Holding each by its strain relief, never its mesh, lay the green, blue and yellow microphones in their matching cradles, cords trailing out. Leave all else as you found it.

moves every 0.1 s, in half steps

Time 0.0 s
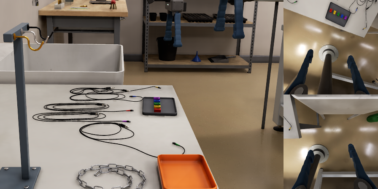C516 R531570667500600500479500598124e599522713 L564544563500600500479500598124e599494489

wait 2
L500502502
L502504502502498498500
L504506506504498496500e502502498
L506508508506498494500e502502496
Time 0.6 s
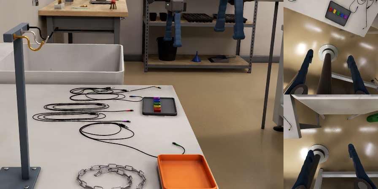C516 R531570667500600500479500598124e599522713 L564545564501600501478499597124e599494489

L505512510508496494500e502500494
L509514514510494493500e502504494
L509516518512492491500e504506492
L511518523517492487500e504506492
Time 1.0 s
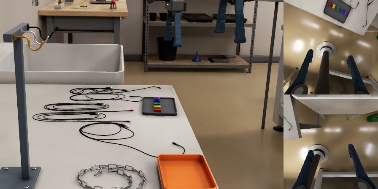C516 R531570667500600500479500598124e599522713 L566547566505600507474494596124e600494488

L513520527519490485500e504508492
L515520529521488485500e507508490
L514518535523484483500e507510488
L514516539525480481500e507510488
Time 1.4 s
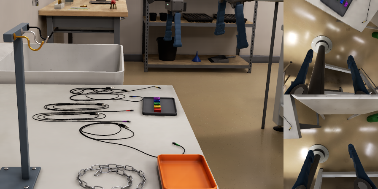C516 R531570667500600500479500598124e599522713 L568550571513597519467486593124e601496487

L514514543529478477500e509512486
L514512547531474476500e509512484
L509508551533468474500e509514484
L505504554535464472500e511514483
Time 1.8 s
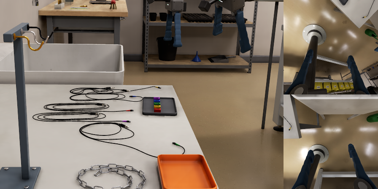C516 R531570667500600500479500598124e599522713 L570552579522590538450477584124e602497485

L497498556538458468500e511514483
L489492556540454466500e513516481
L477486555540448464500e513516481
L465480552540442460500e513516481
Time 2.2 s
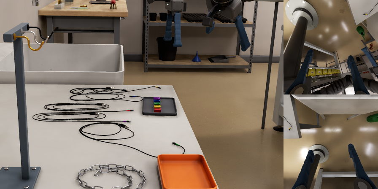C516 R531570667500600500479500598124e599522713 L568551588525574562426473562124e603499482

L450478545540436456500e515518481
L430476536540430454500e515518479
L413478524541424452500e517520477
L393480509541418448500e517518477
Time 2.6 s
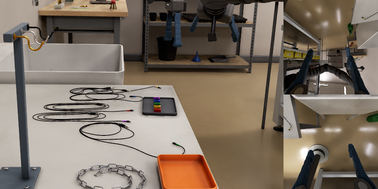C516 R531570667500600500479500598124e599522713 L559548594515556582405484528124e605502480

L376488488541414444500e519520477
L362500465539408442500e519520477
L349516440537404440500e521520477
L340532412535398438500e521520475
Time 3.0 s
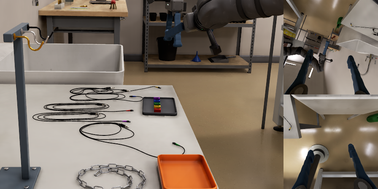C516 R531570667500600500479500598124e599522713 L534547589481534592406521473124e608504476

L340552382535394434500e521520477
L343568356536390432500e521518477
L352574334538388430500e519514481
L365568327544388428500
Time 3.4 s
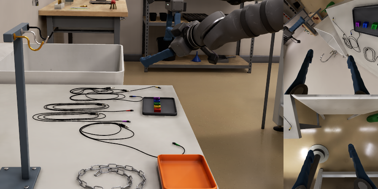C516 R531570667500600500479500598124e599522713 L509557566442532575452560436124e611507473

L379554326552386427500
L395538330562386427500
L414528341570386427500
L437528357576390430500
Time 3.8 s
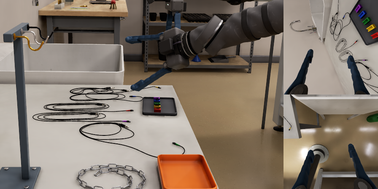C516 R531570667500600500479500598124e599522713 L492564539420542542521587455124e612507472

L462536382578396434500e494500506
L484544413578404434500e491508510
L499548442583406436500e487512515
L504546462585408440500e483510521
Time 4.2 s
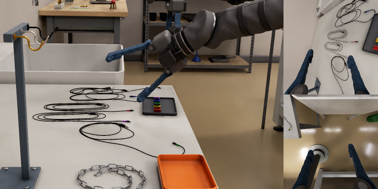C516 R531570667500600500479500598124e599522713 L489571524421558520562576519124e610507474

L504538468581410448500e481506523
L502528468572412458500e481502523
L502520466564412465500e481498523
L504516468558414469500e481498523
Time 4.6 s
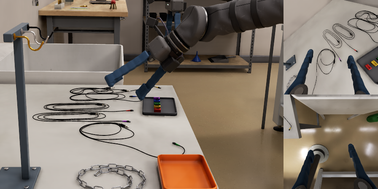C516 R531570667500600500479500598124e599522713 L489575520429569511555546570124e608508477

L506514468553414473500e483496523
L510514470551414475500
L511514475549416477500
L515512477547416478500
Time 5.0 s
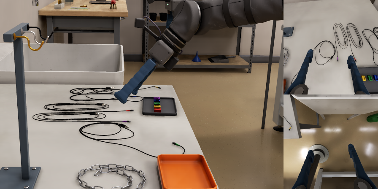C516 R531570667500600500479500598124e599522713 L490578514438579500512510599124e605508480

L517512479545418480500
L519510483541418482500
L521508485539420482500
L521508487537422484500
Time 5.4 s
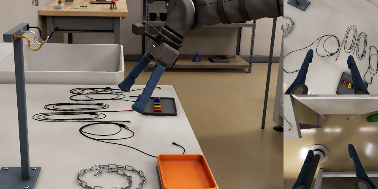C516 R531570667500600500479500598124e599522713 L494580511449586493466487593124e603507484

L523506489533424486500
L524506491529426485500
L524504491527428487500
L527504487523432487500
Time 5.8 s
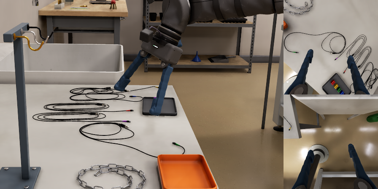C516 R531570667500600500479500598124e599522713 L498581510459591489430477568124e601507487

L531504482519434487500
L535506474515436485500
L540506468511438485500
L544504458507440482500
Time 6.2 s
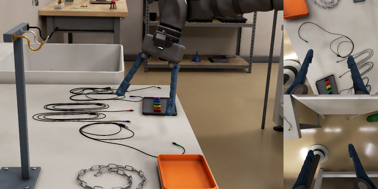C516 R531570667500600500479500598124e599522713 L502581506470594485411478540124e600506488

L549502450503444482500
L551500447499446482500
L551498443495450482500
L551496443493454482500
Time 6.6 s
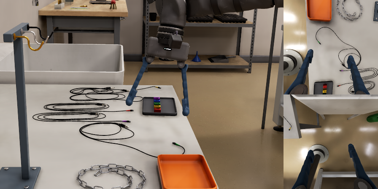C516 R531570667500600500479500598124e599522713 L512582496487597478401488507124e599504489

L549494444493460484500
L547492448493464486500
L540490454493468488500
L536490462493472488500
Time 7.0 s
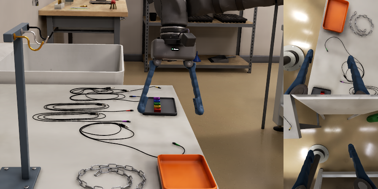C516 R531570667500600500479500598124e599522713 L519580488499596473401496487124e600503488

L530490467495478490500
L525492473494482492500
L519496479496486494500
L513498487496490496500
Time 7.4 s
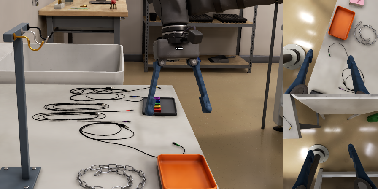C516 R531570667500600500479500598124e599522713 L523579484506595471403499478124e599502488

hold
hold
hold
L502512498498498500460
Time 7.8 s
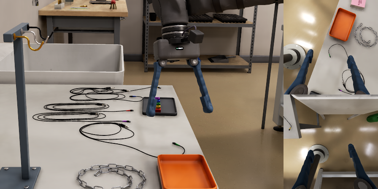C516 R531570667500600500479500598124e599522713 L523579483508595470403500475124e599502489

L502526496496496500460
L504544494492494498460
L506554494492494498500
L506552494490494497460
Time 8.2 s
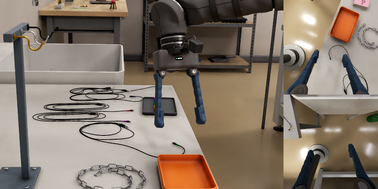C516 R531570667500600500479500598124e599522713 L524586483510594467404500472084e598505491

L506546496492494498460
L502528496494496500460
L500516500498498500460
L500504500500500500460
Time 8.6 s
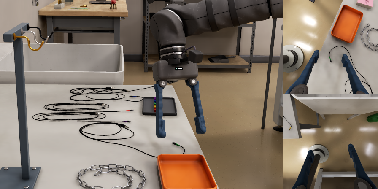C516 R531570667500600500479500598124e599522713 L525591482511593464405500470084e597509493

hold
L500500500500500500460
L500500500500500500460
hold
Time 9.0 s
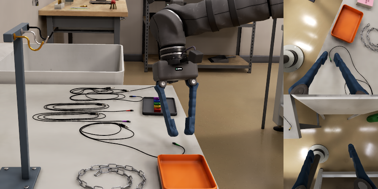C516 R531570667500600500479500598124e599522713 L525591482511593464405500470015e597509493

hold
hold
L500514498500502500500
L500530498
L500538498
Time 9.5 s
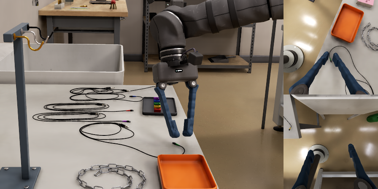C516 R531570667500600500479500598124e599522713 L525592482511593464404500471015e597510494

L500538500
L500534500
L500528500
L500520500
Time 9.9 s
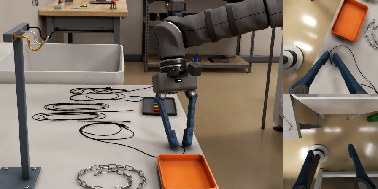C516 R531570667500600500479500598124e599522713 L525598482511593464404500471014e597513495

L500514500
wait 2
L500510500500496500500
L500508502500492500500
L500508502500492500500
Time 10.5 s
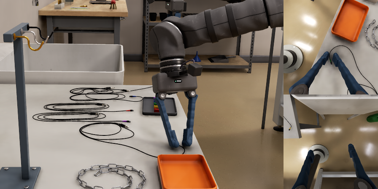C516 R531570667500600500479500598124e599522713 L525598482512593464405500470014e596513496

L500508502500494500493
L500508502500496500493
L500508502500498500493
L502506500500500500491
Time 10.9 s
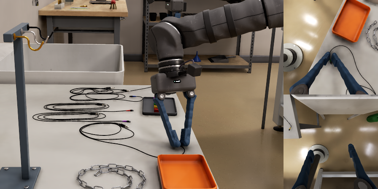C516 R531570667500600500479500598124e599522713 L524598482513593465406500467005e596514497

hold
hold
hold
hold
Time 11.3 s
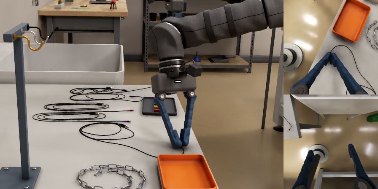C516 R531570667500600500479500598124e599522713 L525598482512593465406500467000e596514497

hold
hold
L494504506502514500500
L485504511504528500500
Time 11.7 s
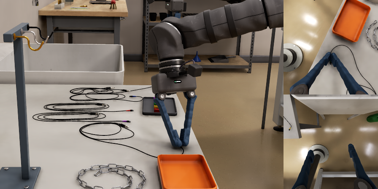C516 R531570667500600500479500598124e599522713 L524598482512593465405500469000e596514496

L481504517506540502500
L481504519506544502500
L485504517506546502500
L487504515504546500500
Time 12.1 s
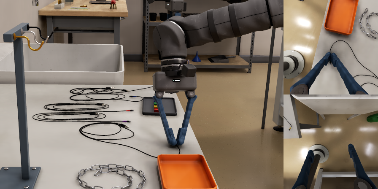C516 R531570667500600500479500598124e599522713 L522598484503594465400500491000e598513492

L489504515504546500500
L491504514504546500500
L493504514504548500500
L495506512504548498500
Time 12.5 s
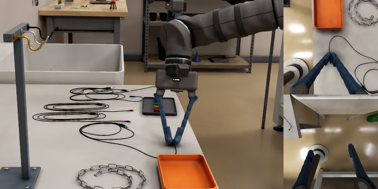C516 R531570667500600500479500598124e599522713 L520598486494594467401500517000e601512487

L497506514502548498500e518494471
L497506514502546498500
L499504514502546498500
L499506514504546498500
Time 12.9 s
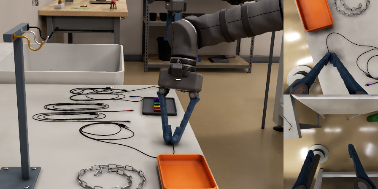C516 R531570667500600500479500598124e599522713 L519598488487595471409500542000e604511483

L499506514504546498500
L501506512504546498500
L503506514502546498500
L503506512502548498500
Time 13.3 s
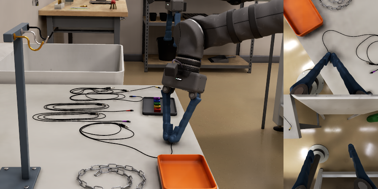C516 R531570667500600500479500598124e599522713 L519598490480595477423500564000e607512478

L505506514502548498500
L505506512502548498500
L507506512502546498500
L507506510502546498500
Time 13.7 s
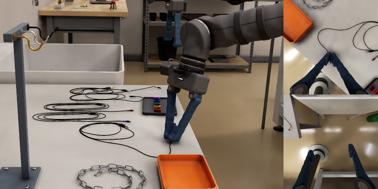C516 R531570667500600500479500598124e599522713 L520598492476596483443500582000e611513474

L509506511502546496500
L509506511500548496500
L511506511500548496500
L514506509500548496500
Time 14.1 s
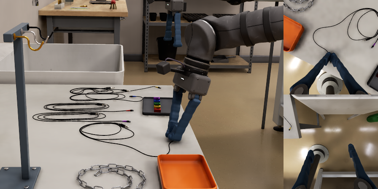C516 R531570667500600500479500598124e599522713 L521598493474596490466500594000e613514472

L514506509502546496500e515500485
L514506507502544496500
L510506505500532498500
L508506502500518498510
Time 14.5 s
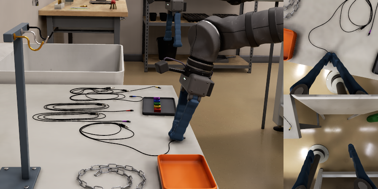C516 R531570667500600500479500598124e599522713 L522598495474596497490500599000e616514469

L504506500500508500509
L504504500
hold
hold
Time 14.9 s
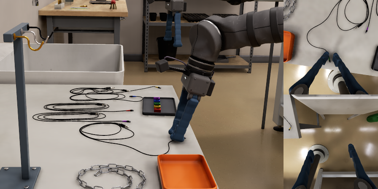C516 R531570667500600500479500598124e599522713 L523598495474596499493499600014e616514469

L502508494
L502506494
L502498494
L502492494
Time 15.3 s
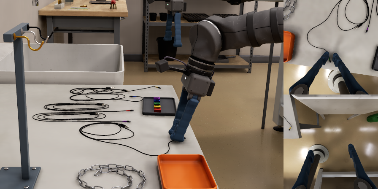C516 R531570667500600500479500598124e599522713 L523598495474596499493499600015e616514469

L502490496
hold
L500494500
R500500500
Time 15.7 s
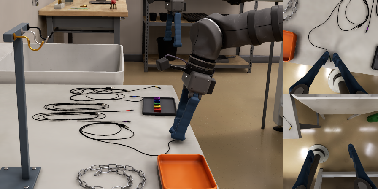C516 R531570667500600500479500598124e599522713 L523597495474596498493500600015e616513468

hold
L500500500
L496506498500496500500
L492514496500488500500
L492516494500486500500
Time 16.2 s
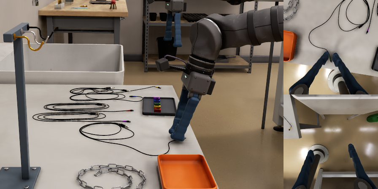C516 R531570667500600500479500598124e599522713 L523597494474596498491500600015e616514469

L494512496
L496508498500494500500
hold
L498508498500500500485
